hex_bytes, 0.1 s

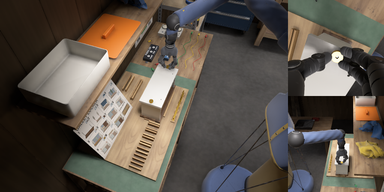R 158 1099 1113, -1 100 0, 100 1 -4, 14, tips 0 -20 176, 15 18 177, -15 16 177. Base. Camera 1332, -1 79 61, 100 1 0

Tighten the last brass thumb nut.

7FE8028057FA7FBA51FFD800800800800800800800800800800800800
